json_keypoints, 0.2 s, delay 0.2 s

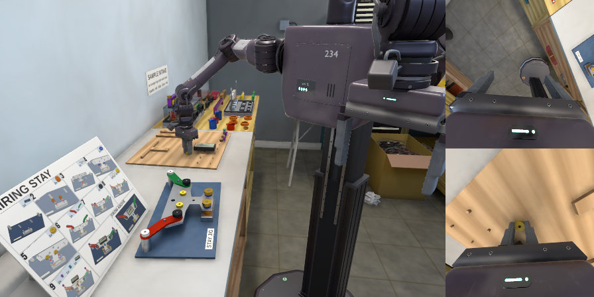R 144 -646 889, 0 0 -100, 14 -99 0, 21. L 460 302 1248, 0 0 -100, 0 -100 0, 110. Base. Camera 880 429 1441, -62 -69 -39, -74 67 -2
{"right": {"points": [144.0, -645.8, 1008.5, 141.0, -625.4, 888.6, 146.6, -665.6, 888.5]}, "left": {"points": [460.4, 302.3, 1367.9, 460.2, 237.3, 1247.9, 460.2, 367.3, 1247.9]}, "base": [0.0, 0.0, 0.000]}

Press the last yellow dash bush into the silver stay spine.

{"right": {"points": [148.1, -641.4, 1032.1, 146.5, -631.0, 912.1, 149.3, -651.2, 912.0]}, "left": {"points": [460.5, 302.7, 1367.8, 460.2, 237.5, 1247.9, 460.2, 367.5, 1247.8]}, "base": [0.1, 0.1, 0.000]}
